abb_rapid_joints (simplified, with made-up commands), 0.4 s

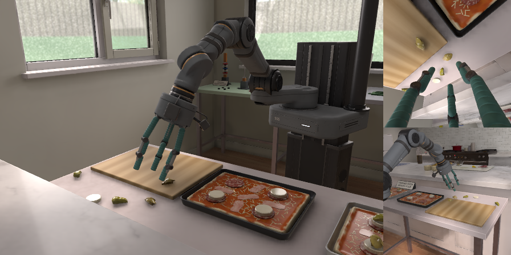R joints 18 -37 45 73 -31 47 -1, 766 72 96, 44 -7 -90, -28 93 -21, 67. Torso joints 758. Base. Camera 1102 749 421, -55 -79 -28, -82 57 -2
MoveAbsJ [18.3,-36.7,44.8,72.7,-30.9,46.8,-1.3], v10, fine, tool0;
g_MoveTo 66.6;
Set_torso [758.5];
Set_base [0.0,0.0,0.0];

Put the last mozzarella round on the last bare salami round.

MoveAbsJ [21.4,-31.2,53.3,64.1,-27.7,35.3,-8.6], v300, fine, tool0;
